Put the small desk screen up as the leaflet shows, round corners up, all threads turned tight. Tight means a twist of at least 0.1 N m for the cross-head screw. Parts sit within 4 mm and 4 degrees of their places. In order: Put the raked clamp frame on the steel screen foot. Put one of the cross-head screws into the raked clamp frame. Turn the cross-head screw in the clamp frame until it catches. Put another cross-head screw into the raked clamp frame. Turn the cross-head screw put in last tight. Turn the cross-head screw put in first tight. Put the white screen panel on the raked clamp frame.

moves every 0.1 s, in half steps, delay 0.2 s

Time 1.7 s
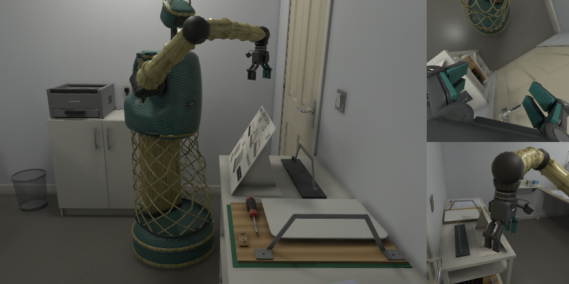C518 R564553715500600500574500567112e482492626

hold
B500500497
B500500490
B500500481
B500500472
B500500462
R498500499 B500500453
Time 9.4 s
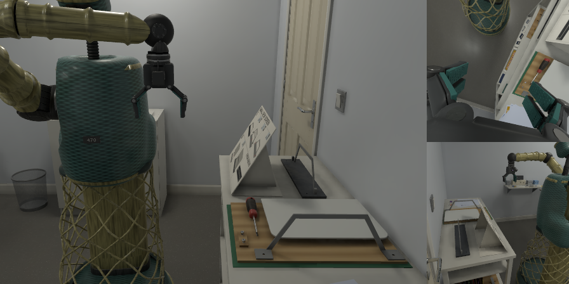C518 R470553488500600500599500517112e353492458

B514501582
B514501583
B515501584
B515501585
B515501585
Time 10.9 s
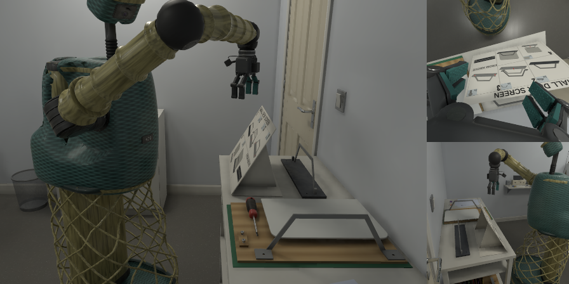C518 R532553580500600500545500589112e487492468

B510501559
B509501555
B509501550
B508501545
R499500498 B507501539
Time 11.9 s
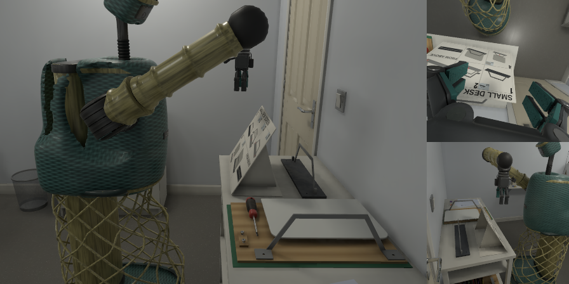C518 R531553622500600500513500599112e526492501

hold
hold
hold
hold
hold
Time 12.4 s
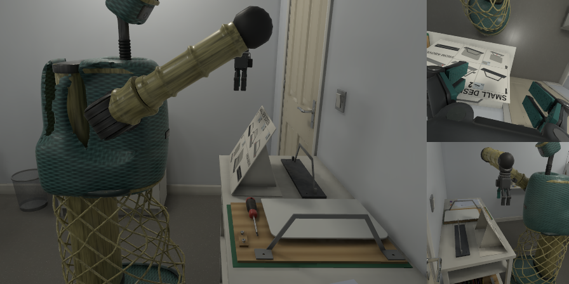C518 R530553624500600500511500599112e528492503

R500500500
R503500497
R508500492
R517500484500500498500
R523500476e493492479
R529500467500500498500e489490472
R536500459499500496500e490492465
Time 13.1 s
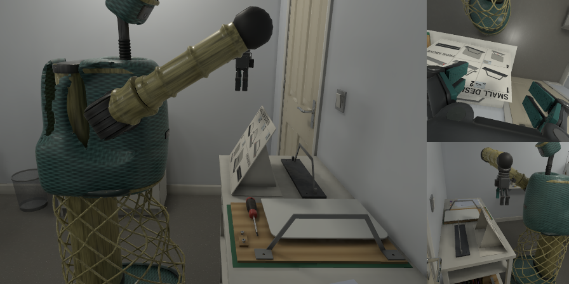C518 R533553622501600500511500599112e527492500

R542502451497500497500e489494461
R549502444497500497500e485492454
R551502435497500497500e484492448
R555500426497500495500e481492443
R557502417e477492437
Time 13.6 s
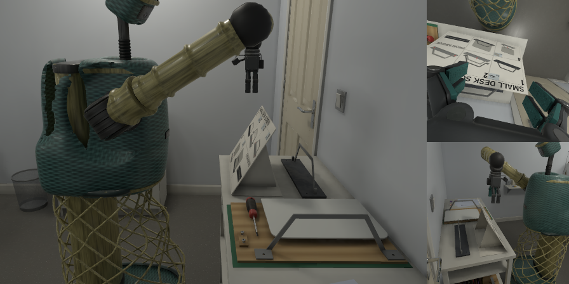C518 R545554609504600498511501599112e524490489

R558504411497500497500e473492434
R558504403497500495500e470494431
R555504393e467496428
R554504385495500497500e465496426
R550506380e460498425
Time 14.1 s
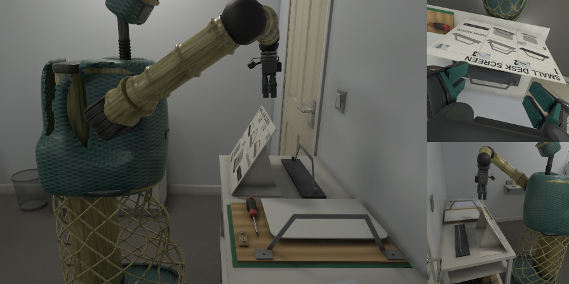C518 R560555584507600496510503599112e516489470

R546510377495500497500e458502423
R542512369e454504422
R535512367e452506423
R529516366496500501500e450510423
R523520366e449512428
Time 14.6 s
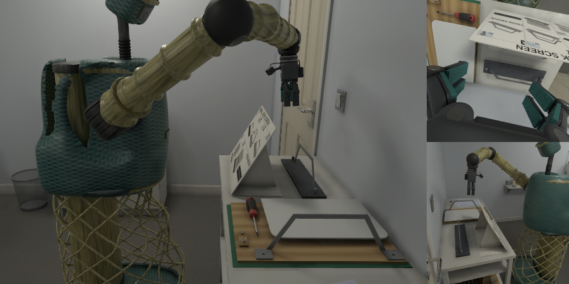C518 R573557550509599494510505599112e504490448

R517522367498498500500e445514429
R508524367498498500500e443518429
R503528370498498502500e444522433
R498530375498498502500e444524437
R491532381499498504500e443524441
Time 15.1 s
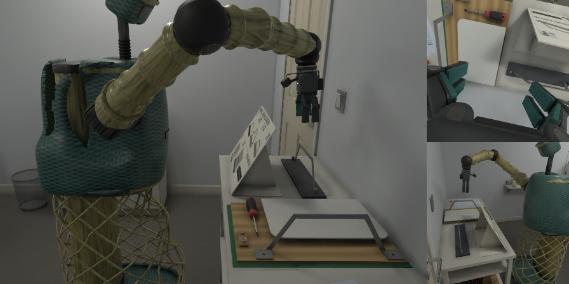C518 R578563513508599493509506599112e489495428

R485534389499498504500e444524445
R482536395501498504500e447526448
R480538402501496504500e448528452
R479538410501496504500e451530458
R478538421501496504500e454528461
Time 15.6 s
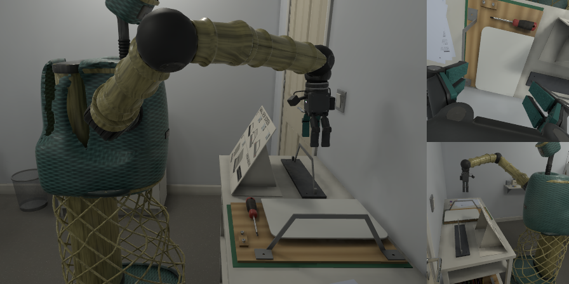C518 R575573481505600495506505600112e474503412

R476536430503498503500e457526465
R475534436503498503500e460526468
R477532444e463524474
R479528453500498502500e468522479
R481526461500496502500e473520482
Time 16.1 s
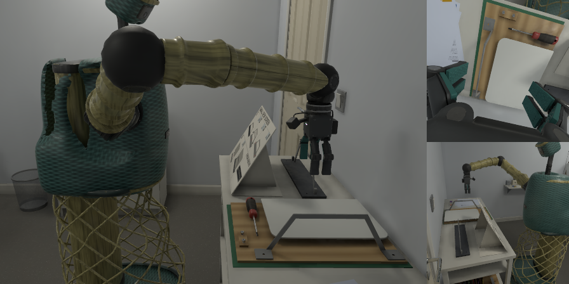C518 R568583461502600498503502600112e462511403

R483522469502498502500e478516486
R486518476502498502500
R490512484500498502500
R494506491
R497502497
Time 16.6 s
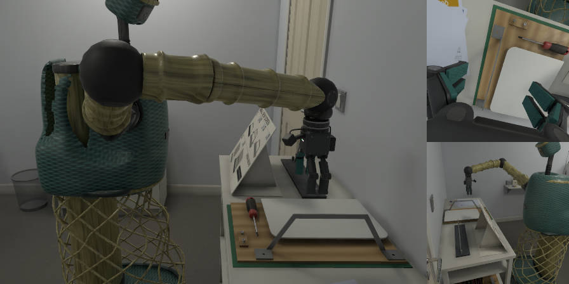C518 R564589451501600500500500600112e456516399

hold
hold
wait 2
R501498504
hold
R501498504
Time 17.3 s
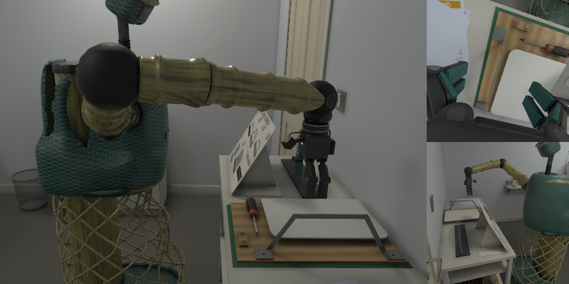C518 R563590450500600500500500600112e456516399

hold
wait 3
Re500496500
Re502492500
R498500502e502488500
Re503486497
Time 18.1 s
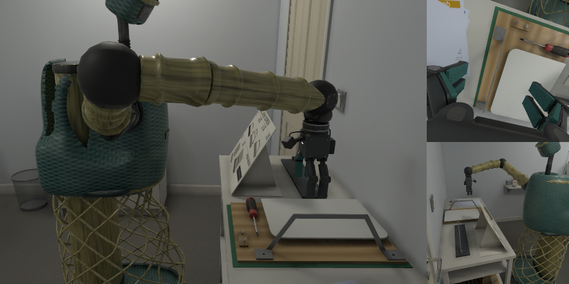C518 R563590451500600500500500600112e456515399

Re503484497
Re504482499
Re504480499
R500500500e506476499
Re508474498
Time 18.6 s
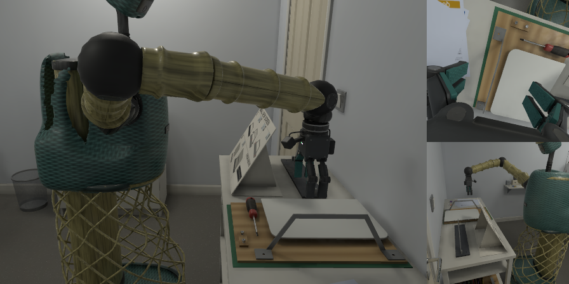C518 R563590451500600500500500600112e457510399

Re508474498
Re508472498
Re508470498
Re508470498
Re508470500
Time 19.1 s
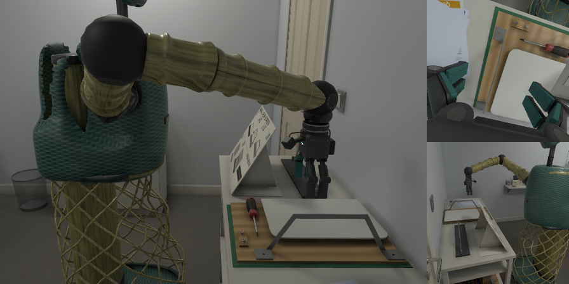C518 R563590450500600500500500600112e459502398

Re508472500
Re508474498
Re510472500
R498498502e510470500
Re510470500
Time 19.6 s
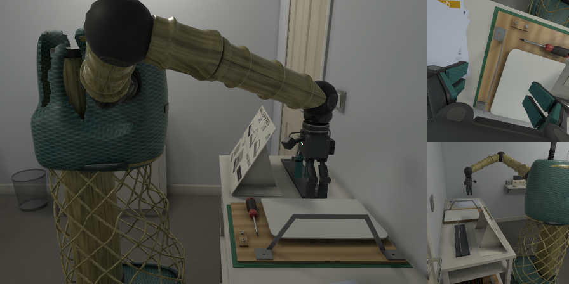C518 R563590450500600500500500600112e462494398

Re511468502
Re511472502
Re508474500
Re508478500
R498498500e506484501
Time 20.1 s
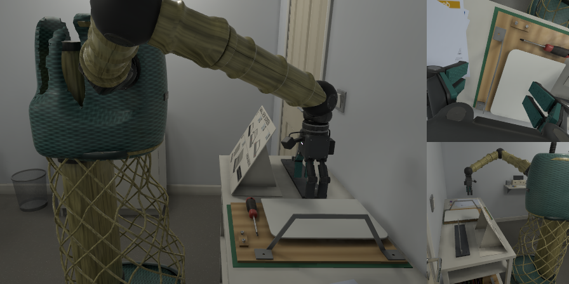C518 R563590451500600500500500600112e465486399

Re504488499
hold
hold
R500498502
hold
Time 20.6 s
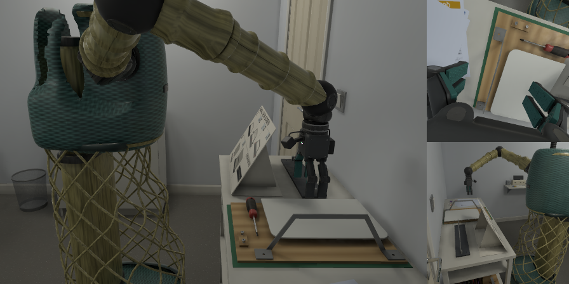C518 R563590451500600500500500600112e466484399

hold
hold
R500504500500500500460
R500514498500500500460
R500526498500500500460
R499536496500498500460
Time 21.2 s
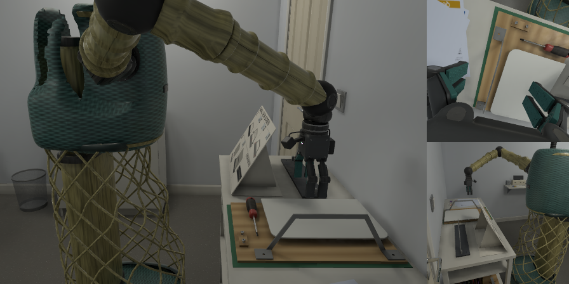C518 R563591450500600500500500600104e467484399

R499542496500498500460
R499544496500500500473
R500538498
R500532500
R500524502
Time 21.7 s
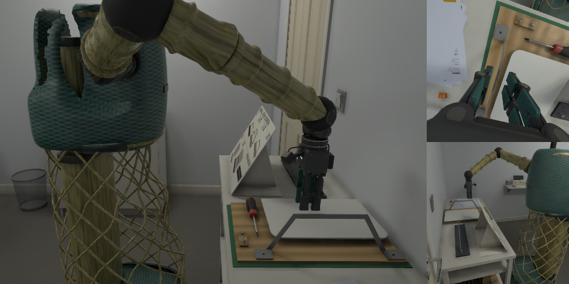C518 R563602449500600500500500600030e470488399

R498520502
R498514502
R500506500
hold
hold
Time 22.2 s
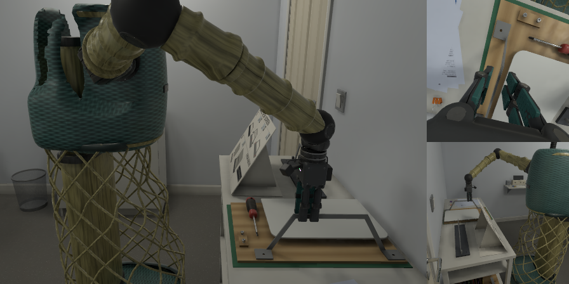C518 R563608449500600500500500600030e472489400

hold
R498500502500498500470
hold
hold
hold
hold
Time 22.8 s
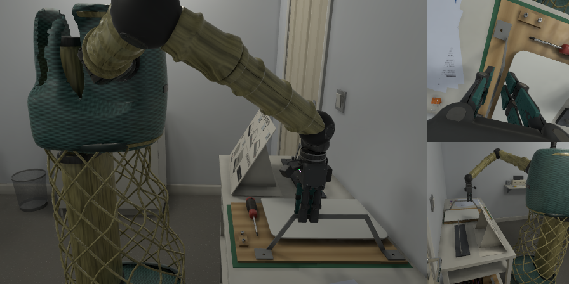C518 R563608449500600500499500600007e472489400

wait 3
R498488500
R494476501
R488458503
R482444504
R484450502
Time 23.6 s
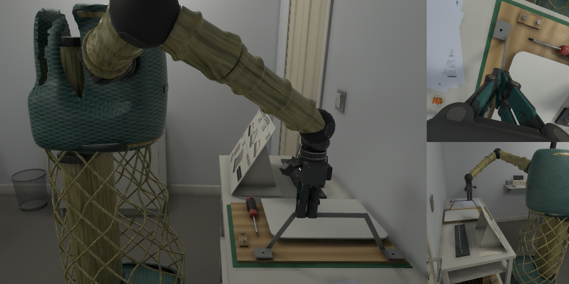C518 R562605449499600500499500600004e469488399

R490468502
R497486503
hold
hold
hold
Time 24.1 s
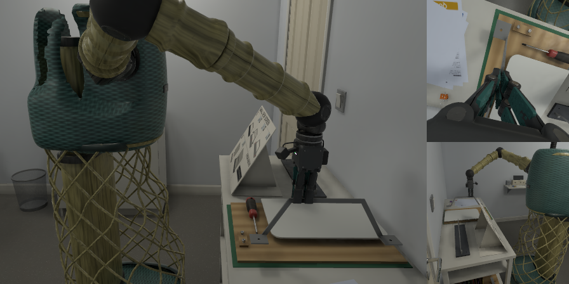C518 R560596449499600500499500600004e465486397

R499494506500508498500
R501494514500516498500
R502494526500528498500
R502494536500538498500
R502492545500548498500
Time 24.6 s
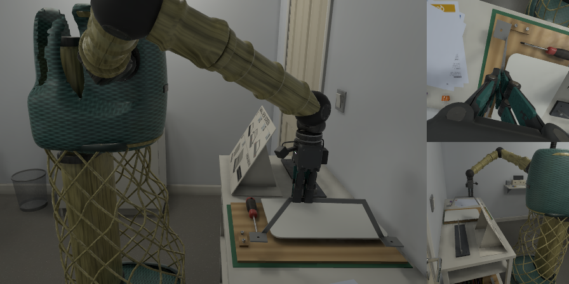C518 R560596451500600500508500600004e466485398

R503492551500554498500
R505492556500558498500
R508492560500560498500
R518494570500558498500
R527496582500556498500
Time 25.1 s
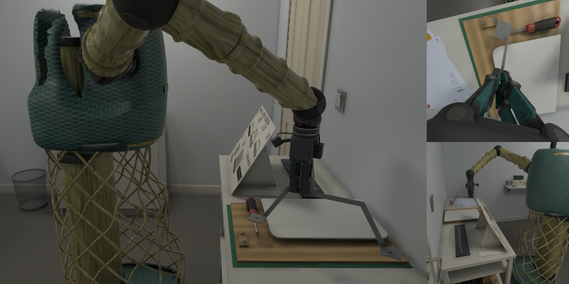C518 R561595464500600500556500583004e475480404

R539498598500558500500
R547500608500558498500
R553500613500556498500
R549500614500556498500
R545500615499550496500
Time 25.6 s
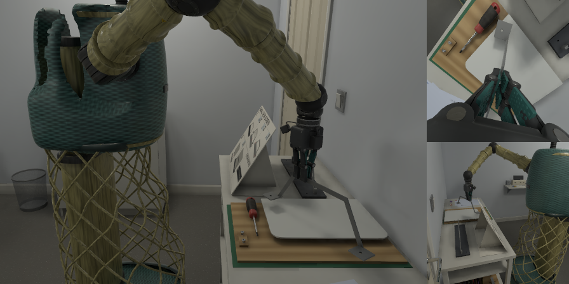C518 R571595489500600500592500540004e498474422

R537502619499540494500
R528500621500526492500
R519500621500512490500
R511500621500504490500
R507500621500500490500
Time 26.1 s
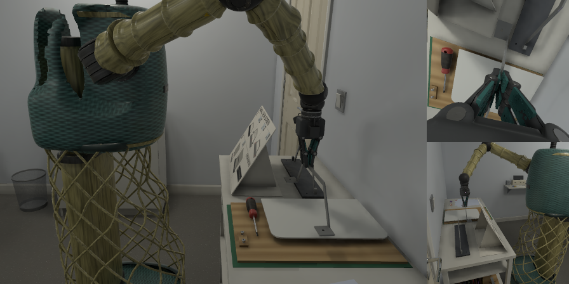C518 R581596521503600500600497502004e518470446

R508500623500498490500
R508500625500498490500
R506500624500498490500
R505500620500498490500
R508500615500500492500
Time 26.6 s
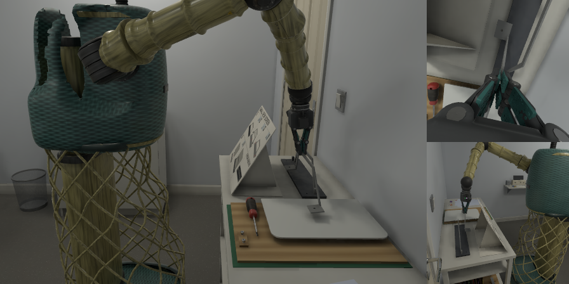C518 R583597555512599501599488501004e531469472

R508500609499500494500
R508502599499498494500
R506502591
R506500579
R507500566
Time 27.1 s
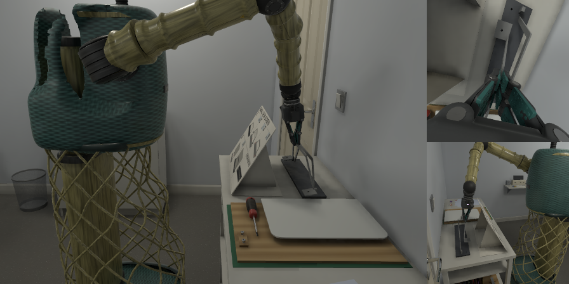C518 R586598585518598500598482501004e539471496

R504500544
R501500522
R500496510
R499496504
hold
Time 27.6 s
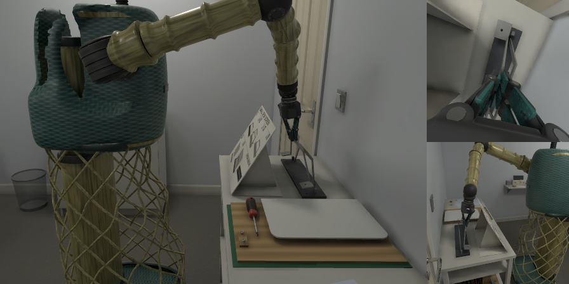C518 R587599598518598501598482502004e541474505

R500498502498502500500
hold
R500498500498500500500
R498498500
hold
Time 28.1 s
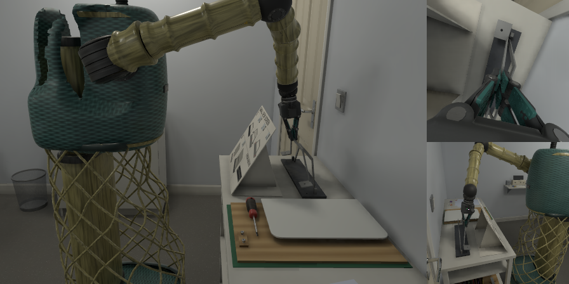C518 R587599598518598500598482501004e541474506

hold
hold
R500498498
Re499494504
R498498498
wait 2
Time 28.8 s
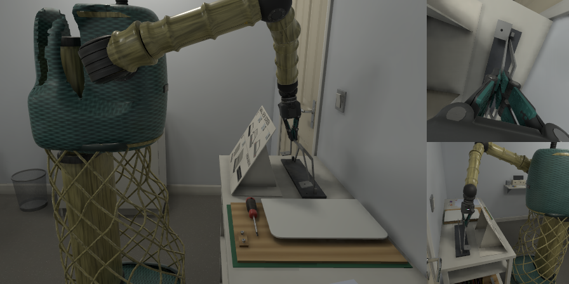C518 R587599598518598500598482501004e541473506

hold
R502502500
R502510502498500500500
R505518503
R507524503498500500500
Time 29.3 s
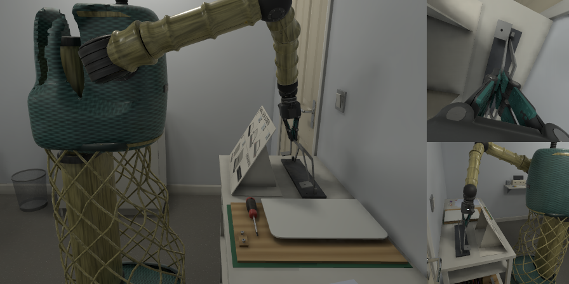C518 R587600598517599500598483501004e541474506

R508522500
R506518501498500500500
R504512501
R504508501
R504506501
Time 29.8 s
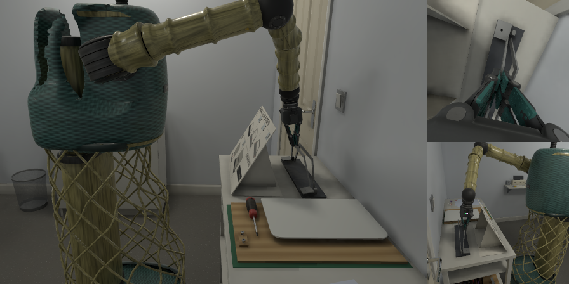C518 R589606598516599500599484501004e543479508

R502506502
R500504500
R498506500
hold
hold
R498508500500500502510
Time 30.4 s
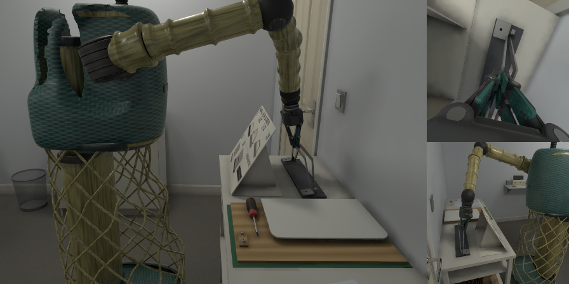C518 R590607598517599500599483501004e543480508

hold
R498506500
hold
hold
hold
hold
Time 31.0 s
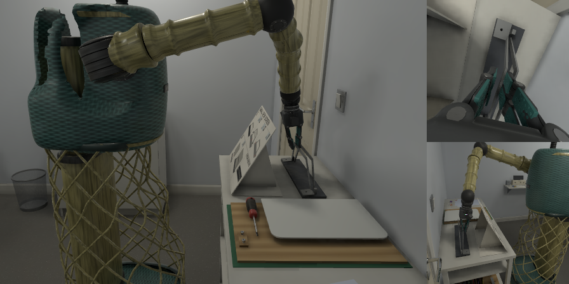C518 R590608598516599500599484501016e543481508

hold
R500498500
R502496500
R504494501
R504492501
R502492502
R504490499
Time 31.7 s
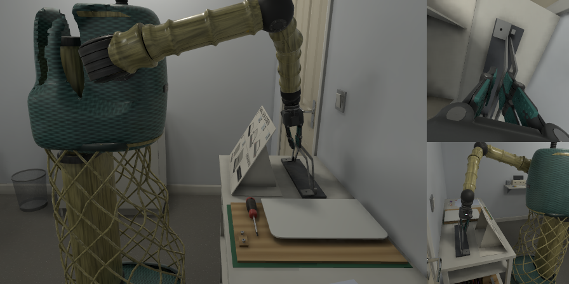C518 R590607599516599500599484501016e543481508

R504488499
R502482498498500502500
R500474490499500506500
R496464472501500514500
R491460453500502518500
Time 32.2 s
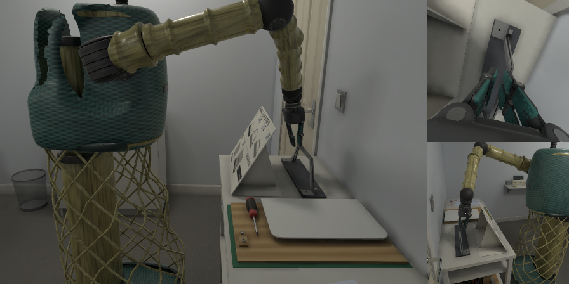C518 R591603598515599500599485501016e542479506

R487464425500502518500
R486474403500502516500
R488486384e476486403
R490496375501502504500e469482400
R491502373500502502500
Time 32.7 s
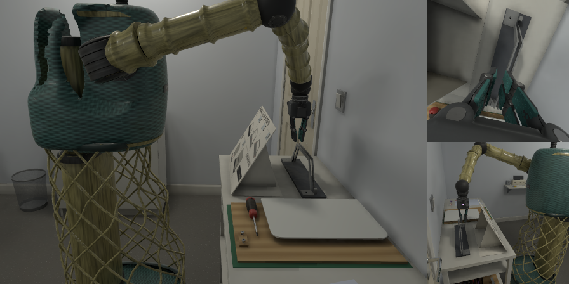C518 R588595579501600500600499500016e538476484

R493508372
R496514374498502500500
R496518374
R497518371498502500500
R497518371
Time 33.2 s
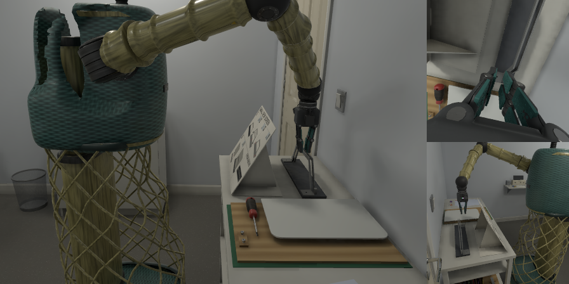C518 R586597545500600500600500498016e528475457

R495520372500502502500
R490518377500504502500
R476518385
R457516395
R435516404498502498500
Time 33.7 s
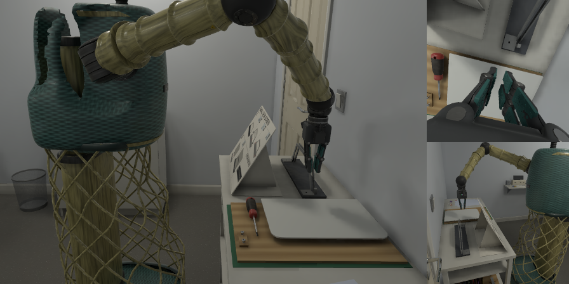C518 R585602510500600501600500496016e513479434

R416516412
R407516419498502500500
R404514419
R404516419
R404516420500502502500
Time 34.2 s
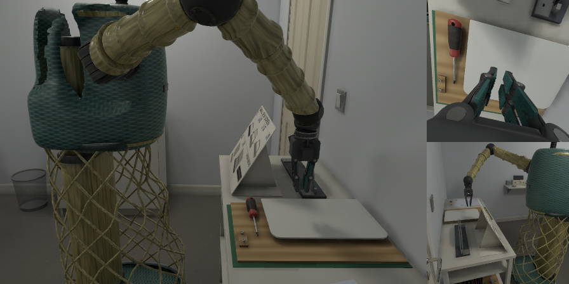C518 R564607485501600500600499494016e491480413

R404516419
R404516419498502502500
R406516423
R412520428498502502500
R427528441
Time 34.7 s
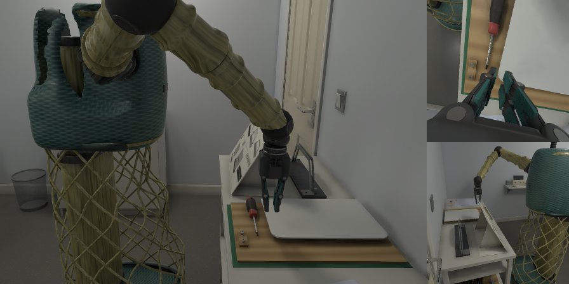C518 R538611462501600501600500493016e459486395

R447534457
R471538474
R490538490
R498528498
R498516500
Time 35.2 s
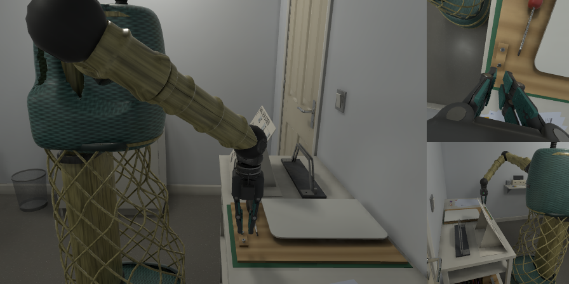C518 R523620450500600501600500492016e445495389

R500506500
R500502500
R500502502
hold
hold
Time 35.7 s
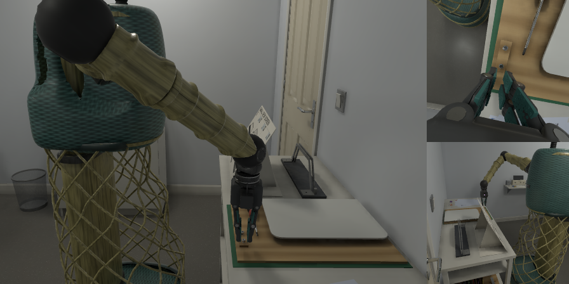C518 R523623450500600500600500492016e447495390

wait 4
R500498502
hold
hold
R500500502
R500500502500500500506
R500504502
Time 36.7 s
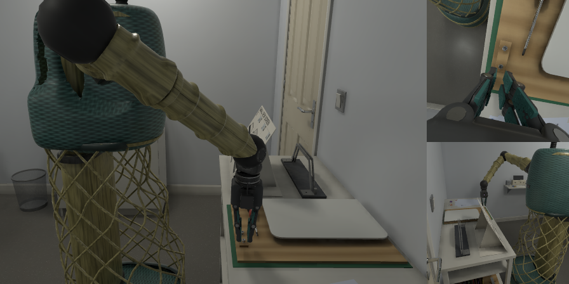C518 R523624450500600500600500492016e447495390

R501510504
R499518504
R499524506
R499524504
R500518502
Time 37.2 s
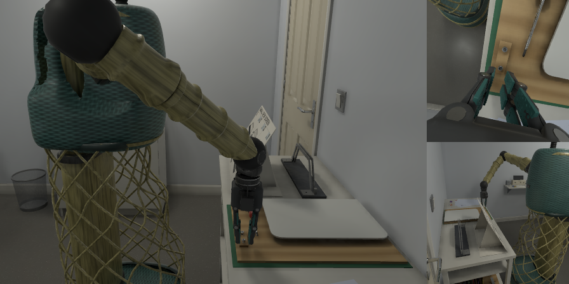C518 R523627451500600500600501492022e451495391

R500512502
R500508502
hold
hold
hold
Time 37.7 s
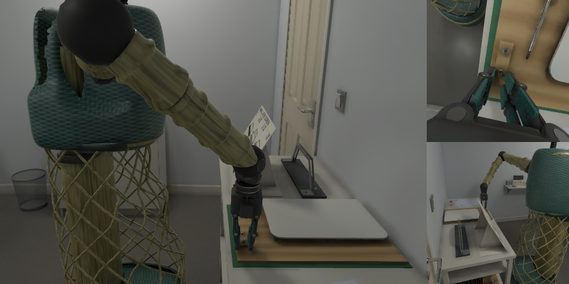C518 R523631451500600500600500492022e453496391

R498500502500500500478
hold
hold
hold
hold
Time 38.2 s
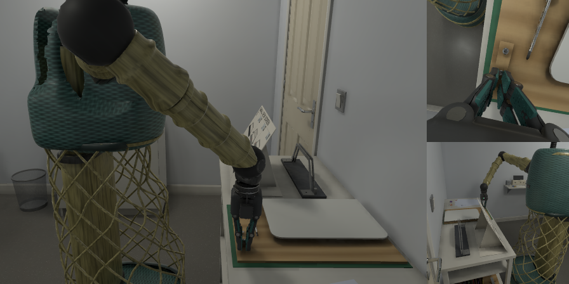C518 R523631451500600500600500492010e453496391

hold
R500494500
R502486502
R510476510500502498500e498494500
R523470519e514490507
R543464535500502500500e546476520
R563460549e573468533
